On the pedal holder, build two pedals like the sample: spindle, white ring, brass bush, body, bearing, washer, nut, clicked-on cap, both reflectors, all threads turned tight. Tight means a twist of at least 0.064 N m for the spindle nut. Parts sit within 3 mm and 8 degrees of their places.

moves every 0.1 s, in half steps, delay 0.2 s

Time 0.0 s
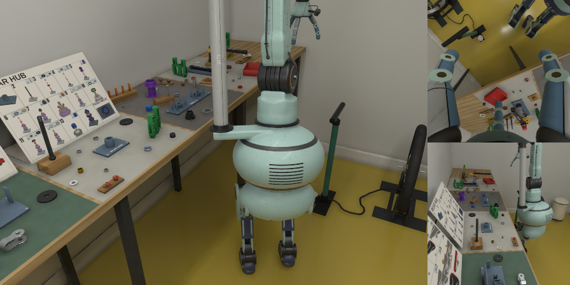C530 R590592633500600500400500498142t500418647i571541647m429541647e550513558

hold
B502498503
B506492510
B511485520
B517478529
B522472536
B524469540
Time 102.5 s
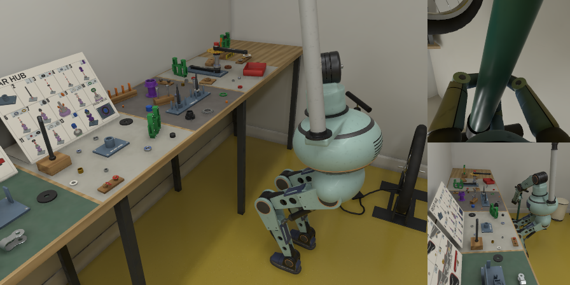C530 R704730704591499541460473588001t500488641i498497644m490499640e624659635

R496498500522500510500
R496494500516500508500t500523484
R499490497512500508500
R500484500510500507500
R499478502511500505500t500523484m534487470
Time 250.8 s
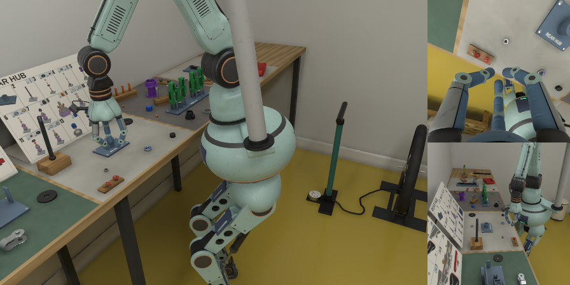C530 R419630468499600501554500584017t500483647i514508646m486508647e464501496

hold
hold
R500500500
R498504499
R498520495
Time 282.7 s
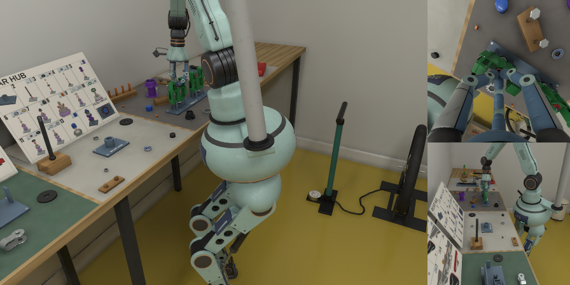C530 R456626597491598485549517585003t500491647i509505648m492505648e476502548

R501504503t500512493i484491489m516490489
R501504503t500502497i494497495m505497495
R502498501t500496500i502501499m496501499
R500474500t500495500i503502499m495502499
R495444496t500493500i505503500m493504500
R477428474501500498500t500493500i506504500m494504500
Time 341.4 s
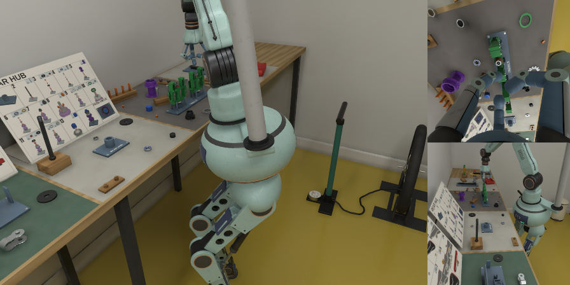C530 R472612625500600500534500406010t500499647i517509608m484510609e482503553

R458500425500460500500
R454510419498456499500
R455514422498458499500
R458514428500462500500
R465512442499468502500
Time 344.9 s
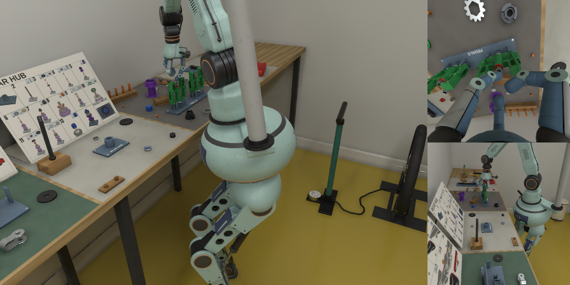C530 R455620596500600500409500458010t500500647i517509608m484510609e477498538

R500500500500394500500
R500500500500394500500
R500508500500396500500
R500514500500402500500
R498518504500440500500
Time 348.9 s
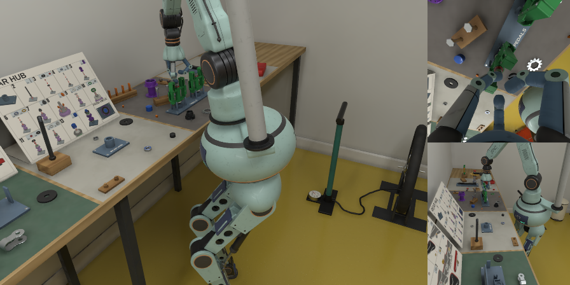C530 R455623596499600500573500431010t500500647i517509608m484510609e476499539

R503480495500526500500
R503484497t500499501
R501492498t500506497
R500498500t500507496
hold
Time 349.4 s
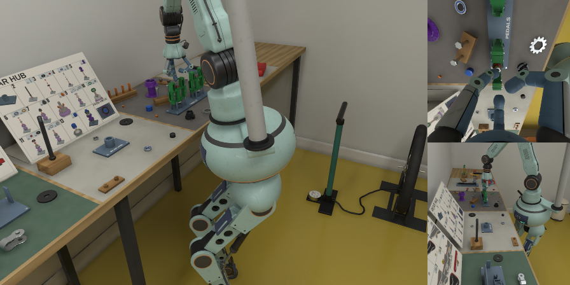C530 R456620595500600500550500414013t500495650i517509608m484510609e477498537

R500500500500492500500
R499502502500454500500
R499502502500412500500
R499502502500392500500
R499502502500390500500
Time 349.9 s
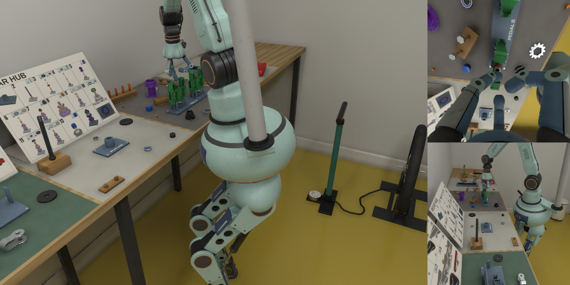C530 R455620596500600500576500435010t500500647i517509608m484510609e477498537

R498502504500388500500
R498502504500388500500
R499500502500388500500
R500500500500390500500
R500500500499388502500
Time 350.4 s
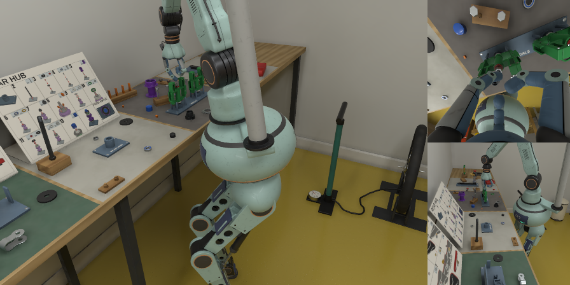C530 R455621596500600500594500533010t500500647i517509608m484510609e477498538

R500500500497386501500
R500500500500390500500
R500500500500390500500
R500500500500388500500
R500500500500388500500
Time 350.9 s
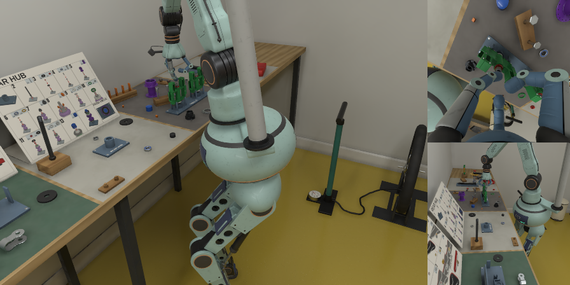C530 R455621596500600500519500598010t500500647i517509608m484510609e477498538

R500500500500388500500
R500500500500388500500
R500500500500390500500
R500500500500388500500
R500500500500388500500
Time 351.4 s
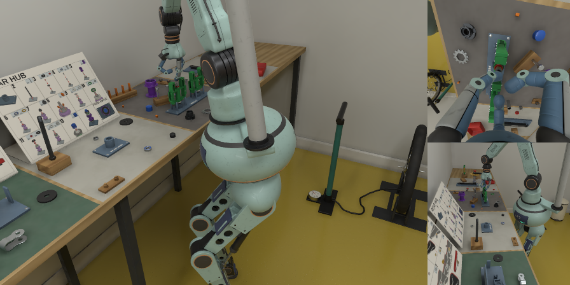C530 R455621596500600500425500566010t500500647i517509608m484510609e477498538

R500500500498390499500
R500500500498388499500
R500500500500388500500
R500500500500388500500
R500500500500388500500
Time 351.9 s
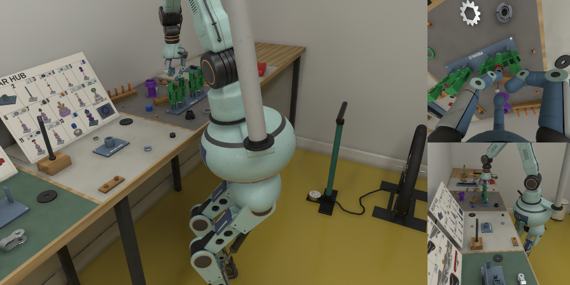C530 R455621596500600500405500468010t500500647i517509608m484510609e477498538

R500500500499390502500
R500502500499390502500
R500508500500388500500
R500514500500396500500
R498518504500434500500
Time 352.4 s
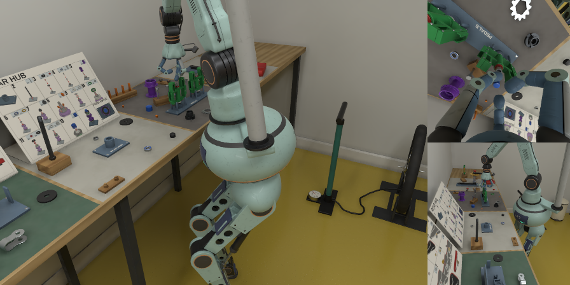C530 R455621596500600500480500402010t500500647i517509608m484510609e477498538

R499516506
R500510504
Rt500497502
hold
Rt500495503
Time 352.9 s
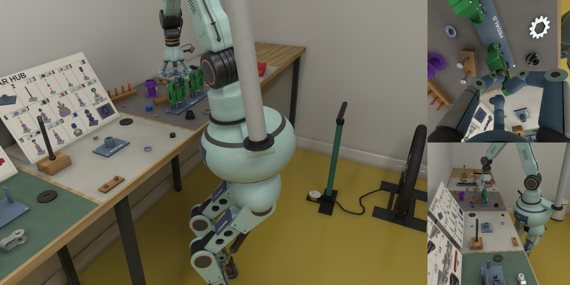C530 R455624597500600500510500400012t500504644i517509608m484510609e476499540

R500506500500508500500t500495504
R502504496500546500500t500494504
R502504492500590500500t500493505
R501506494501610498500t500492505
R501506498501614498500t500491505
R500506500500614500500
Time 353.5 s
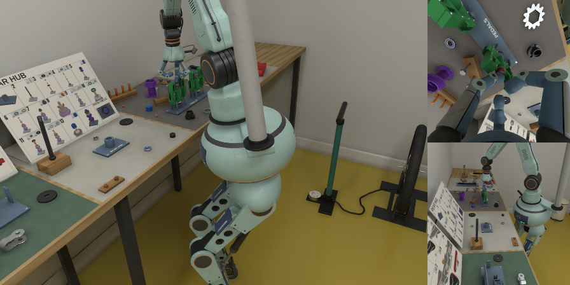C530 R455624596499600500467500406012t500503645i517509608m484510609e476499540

R500508500498614499500t500490505
R501508498498614499500
R501508498500614500500
R500508500500614500500t500491505
R500508500498614499500t500491505
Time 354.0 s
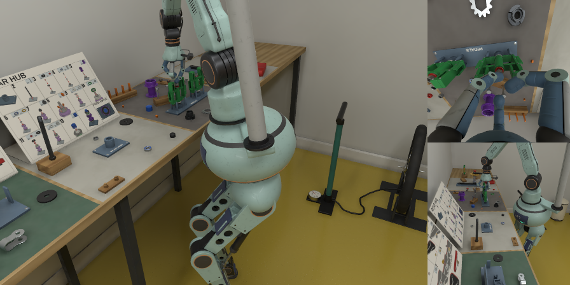C530 R455623596500600500402500481010t500501646i517509608m484510609e476499539

R500508500498616499500
R500510500498614499500
R500510500500614500500
R500510500500614500500
R500510500498612499500
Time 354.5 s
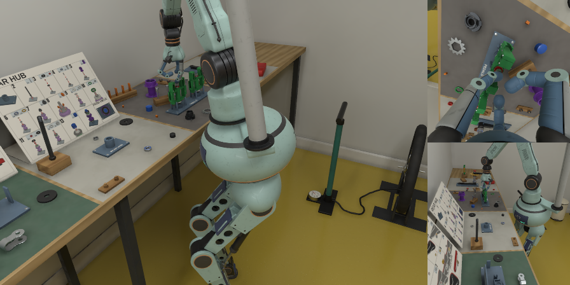C530 R455623596500600500434500576010t500500647i517509608m484510609e476499539

R500510500498612499500
R500510500500614500500
R500510500500614500500
R500510500500616500500
R500510500500614500500t500491504
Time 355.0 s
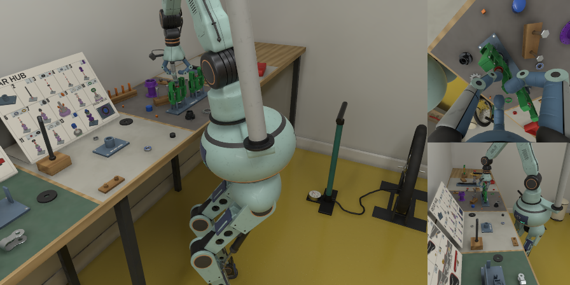C530 R455623596500600500532500595010t500500647i517509608m484510609e476499539

R500508500500614500500
R500508500500612500500
R498508499500614500500
R498508499500616500500
R500508500500616500500
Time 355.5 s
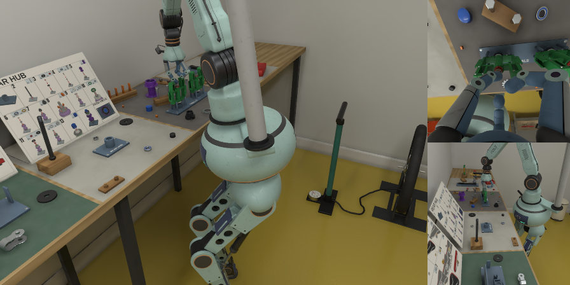C530 R455623596500600500598500520010t500499647i517509608m484510609e476499539

R500508500500614500500
R500508500500612500500t500492505
R500506500501606498500
R501492498501568498500
R503480495500526500500t500492504
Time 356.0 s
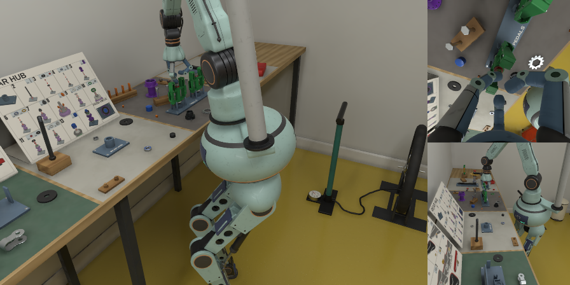C530 R455623596500600500567500426010t500500647i517509608m484510609e476499539

R504484495500506500500t500498501
Rt500506497
Rt500507496
hold
R497500501500492500500
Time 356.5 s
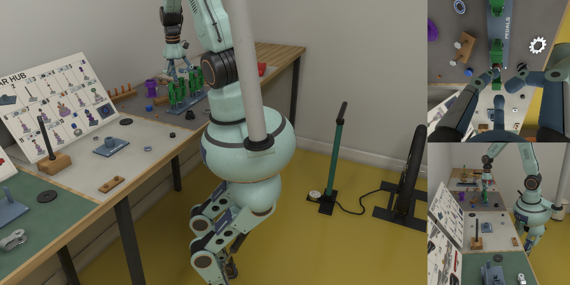C530 R456620595500600500550500414012t500496649i517509608m484510609e477498537

R497500501500454500500t500501499
R499500502500412500500
R499502502500392500500
R498502504500390500500
R498502504499388502500
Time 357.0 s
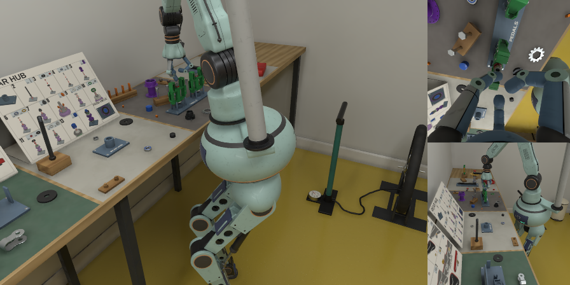C530 R455620596500600500582500443010t500500646i517509608m484510609e477498537

R499502502499390502500
R499500502500388500500
R500500500500388500500
R500500500500388500500
R500500500500388500500
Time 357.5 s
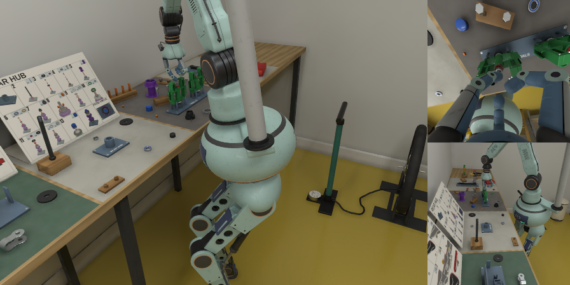C530 R455621596500600500591500542010t500500646i517509608m484510609e477498538

R500500500500388500500
R500500500500390500500
R500500500500388500500
R500500500500390500500
R500500500498388499500
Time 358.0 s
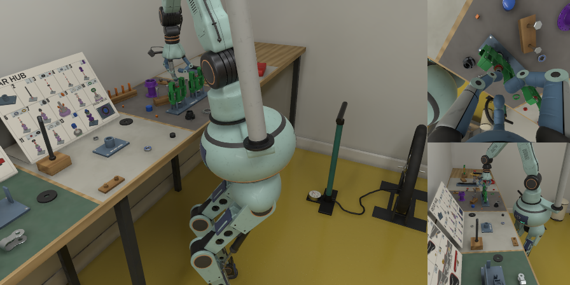C530 R455621596500600501509499600010t500500646i517509608m484510609e477498538

R500500500498388499500
R500502500500388500500
R500500500499388502500
R500500500500388500500
R500500500500388500500
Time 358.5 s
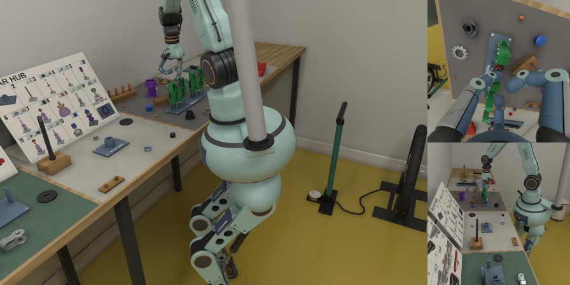C530 R455621596500600500418500558010t500500646i517509608m484510609e477498538

R500500500500388500500
R500500500500388500500
R500500500500388500500
R500500500500388500500
R500500500500388500500
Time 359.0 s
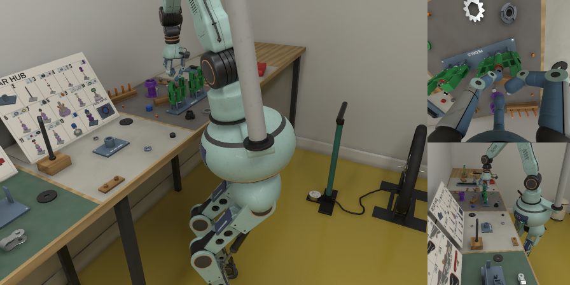C530 R455621596500600500409500458010t500500646i517509608m484510609e477498538

R500502500500388500500
R500508500500390500500
R500514500500398500500
R500518504500434500500
R499516506500476500500
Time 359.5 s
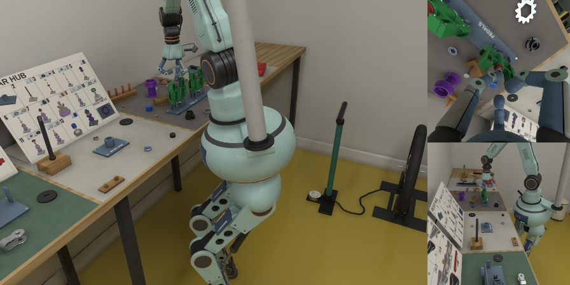C530 R455622596500600500490500401010t500500646i517509608m484510609e476499539

R500510504
Rt500497502
hold
Rt500495503
R500504500500508500500t500494504
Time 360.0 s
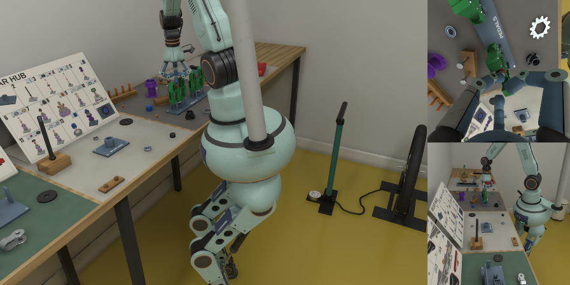C530 R455624597500600500510500400012t500504644i517509608m484510609e475499540

R502504496500546500500
R501504494500590500500t500493505
R501506494500610500500t500492505
R500506496498614499500
R501506498498614499500t500491505
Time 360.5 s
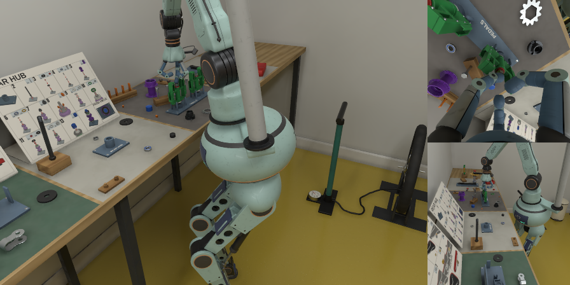C530 R455624596499600501457500410012t500503645i517509608m484510609e476499540

R500508500499616497500
R500508500501614498500t500491505
R500508500500614500500t500491505
R501508498500614500500t500490505
R500508500498612499500t500490505
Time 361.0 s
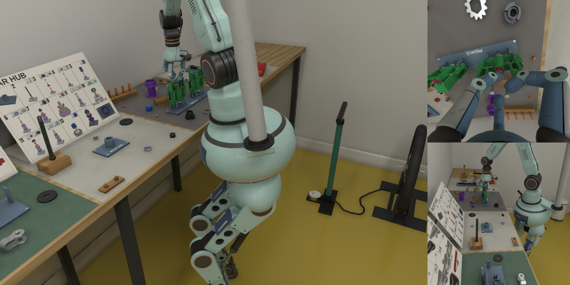C530 R455624596500600501400500492011t500502646i517509608m484510609e476499540

R500508500498614499500
R500508500498616499500
R500510500500614500500
R500510500500614500500
R501508498500614500500t500491505
